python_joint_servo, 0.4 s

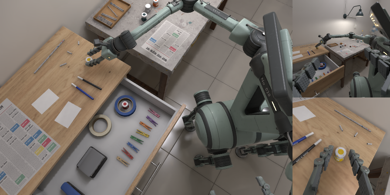R joints 85 57 -85 90 -134 58 58, 767 -380 204, 76 -19 -63, -24 -97 0, 46. L joints 21 53 29 114 -38 87 -17, 378 253 447, 8 -99 -7, -96 -10 25, 116. Torso joints 273. Camera 612 197 1065, -7 -36 -93, -98 19 0
right.servo_j([1.490, 1.000, -1.476, 1.565, -2.336, 1.018, 1.009])
right.gripper.move(0.046)
left.servo_j([0.370, 0.930, 0.498, 1.989, -0.661, 1.522, -0.305])
left.gripper.move(0.116)
torso.move(0.273)

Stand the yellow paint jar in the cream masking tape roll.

right.servo_j([1.483, 0.990, -1.476, 1.545, -2.341, 1.003, 1.006])
